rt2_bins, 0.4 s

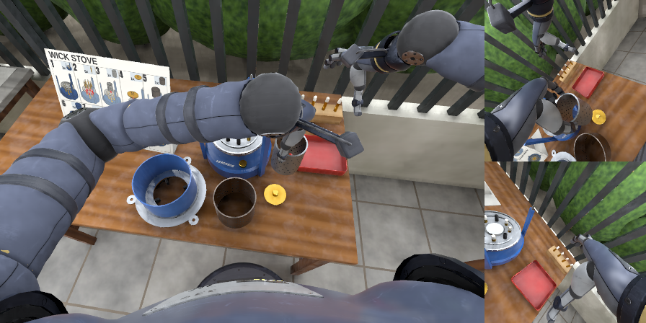R 529 -281 326, 0 0 -100, 99 13 0, 96, tips 15 -34 109, 21 126 110, 4 127 111, -13 128 107, -30 122 87. L 384 -132 331, 0 0 -100, -79 61 0, 41, tips 15 -8 125, 15 -83 125, 6 -45 62, -10 -43 56, -22 -42 51. Base. Head -5 60. Camera 116 -6 736, 50 -4 -87, -9 -100 0

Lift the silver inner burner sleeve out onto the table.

0 128 128 128 128 128 128 0 128 128 128 128 128 128 128 128 128 128 128 128 128 128 128 87 107 80 128 128 128 186 128 128 128 128 128 128 128 128 128 128 128 128 128 128 128 128 128 128 128 128
